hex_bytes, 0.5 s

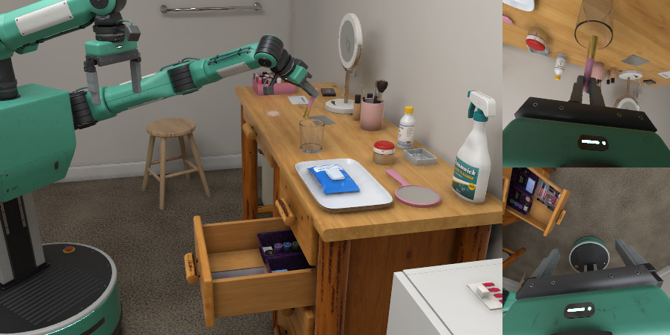R -309 296 1130, 0 100 0, -57 0 -82, 110. L 186 405 1535, 66 67 34, -45 0 89, 13. Camera 940, 0 39 92, 100 1 0

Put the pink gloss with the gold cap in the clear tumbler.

8007FF800800800800000A4E809A7C80181580BEA3
